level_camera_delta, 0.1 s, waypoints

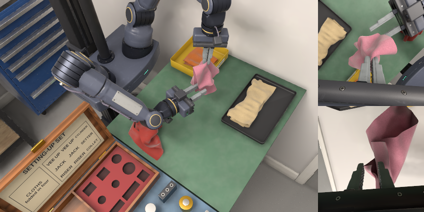R 64 868 642, 81 9 58, -58 0 81, 26. L 89 770 695, -11 98 -14, -99 -10 3, 3. Camera 1091, -9 83 55, 99 10 0

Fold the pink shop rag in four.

R507500505 L500500500500501500503
